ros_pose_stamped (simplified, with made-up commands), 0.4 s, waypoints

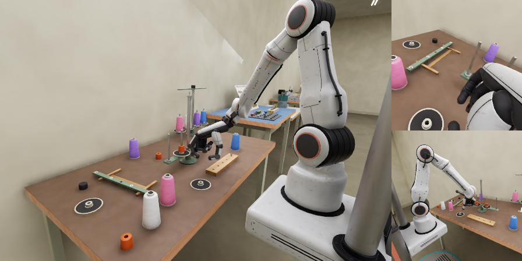R 494 -16 93, -13 34 -93, 92 38 1, 23, tips 23 36 154, 24 97 157, 9 62 105, -14 57 93, -30 55 85. Base. Camera -11 640 458, 62 -73 -27, -76 -65 3
pose: {position: {x: 0.4941, y: -0.0159, z: 0.0930}, orientation: {x: -0.544, y: -0.818, z: -0.108, w: 0.152}}
gripper: {position: 0.0226}
thumb: {thumb_x: 0.0233, thumb_y: 0.0357, thumb_z: 0.1544}
index: {index_x: 0.0237, index_y: 0.0974, index_z: 0.1566}
middle: {middle_x: 0.0088, middle_y: 0.0617, middle_z: 0.1054}
ring: {ring_x: -0.0140, ring_y: 0.0572, ring_z: 0.0933}
little: {little_x: -0.0300, little_y: 0.0553, little_z: 0.0847}
base: {forward: 0.0000, left: 0.0000, turn_left: 0.000}

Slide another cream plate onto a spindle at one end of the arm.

pose: {position: {x: 0.4669, y: 0.0284, z: 0.0379}, orientation: {x: -0.525, y: -0.824, z: -0.117, w: 0.180}}
gripper: {position: 0.0225}
index: {index_x: 0.0235, index_y: 0.0980, index_z: 0.1562}
middle: {middle_x: 0.0087, middle_y: 0.0620, middle_z: 0.1055}
ring: {ring_x: -0.0141, ring_y: 0.0575, ring_z: 0.0934}
little: {little_x: -0.0295, little_y: 0.0552, little_z: 0.0845}
base: {forward: 0.0001, left: 0.0001, turn_left: 0.000}
